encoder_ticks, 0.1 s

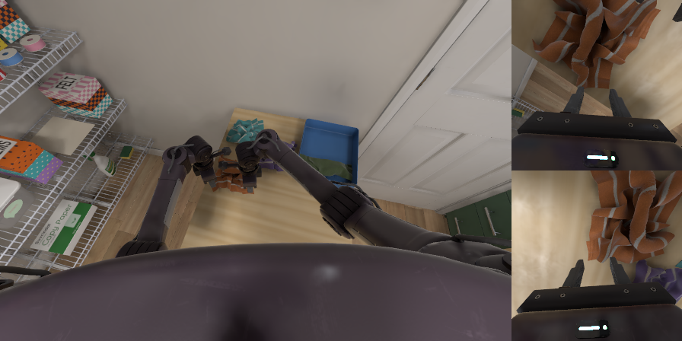R joints 34 -1 -42 54 -67 -67 10, 473 8 817, 0 0 -100, 100 5 0, 48. L joints 14 3 -5 72 -44 -84 -24, 500 161 818, 0 0 -100, -95 -30 0, 48. Torso joints 861. Base. Camera 122 -2 1554, 49 -2 -87, -4 -100 0
2429,2042,1568,2664,1286,1286,2161,48,2212,2079,1986,2865,1550,1092,1773,48,861,0,0,2048

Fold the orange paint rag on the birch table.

2432,2044,1564,2665,1283,1296,2148,48,2211,2079,1985,2864,1548,1093,1771,48,861,0,0,2048
